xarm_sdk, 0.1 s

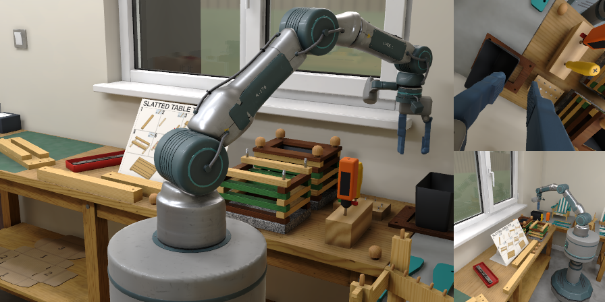R 524 -469 225, -1 1 -100, 5 100 1, 45. Base. Camera -1107 -351 647, 94 22 -27, 23 -97 0
arm.set_servo_cartesian([523.6, -468.9, 225.3, 179.4, -0.6, 177.4])
arm.set_gripper_position(421)
base.move(0.0, 0.0, 0.0)

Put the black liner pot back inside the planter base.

arm.set_servo_cartesian([538.3, -518.2, 198.6, 179.8, -0.5, 168.4])
base.move(-0.1, -0.1, 0.0)
